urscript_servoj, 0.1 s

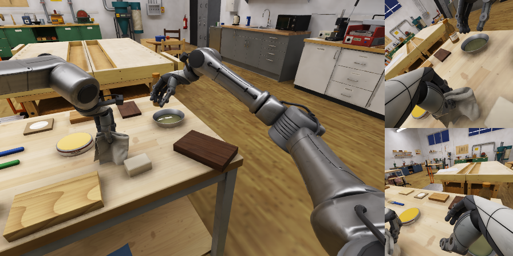R joints 64 54 -31 80 89 -66 37, 792 -240 153, -9 64 -77, 99 14 0, 40, tips 14 22 134, 25 79 136, 7 79 135, -11 79 131. L joints 105 32 -93 67 -90 57 -134, 724 -48 85, -7 2 -100, -96 25 7, 0, tips 17 -43 133, 26 -58 136, 6 -58 135, -11 -53 132. Torso joints 577. Camera 137 -43 448, 75 -39 -53, -46 -89 0
servoj([1.1140, 0.9341, -0.5457, 1.3959, 1.5565, -1.1484, 0.6417]) # right
rq_move(156) # right
set_thumb([0.014, 0.022, 0.134]) # right
set_index([0.025, 0.079, 0.136]) # right
set_middle([0.007, 0.079, 0.135]) # right
set_ring([-0.011, 0.079, 0.131]) # right
servoj([1.8308, 0.5660, -1.6237, 1.1703, -1.5652, 1.0033, -2.3468]) # left
rq_move(255) # left
set_thumb([0.017, -0.043, 0.133]) # left
set_index([0.026, -0.058, 0.136]) # left
set_middle([0.006, -0.058, 0.135]) # left
set_ring([-0.011, -0.053, 0.132]) # left
set_torso([0.577])

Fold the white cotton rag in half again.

servoj([1.1138, 0.9346, -0.5453, 1.3970, 1.5569, -1.1486, 0.6423]) # right
rq_move(157) # right
set_thumb([0.014, 0.023, 0.134]) # right
servoj([1.7912, 0.4934, -1.6076, 1.0092, -1.5119, 1.0317, -2.4679]) # left
set_thumb([0.018, -0.054, 0.129]) # left
set_index([0.024, -0.049, 0.132]) # left
set_middle([0.006, -0.055, 0.134]) # left
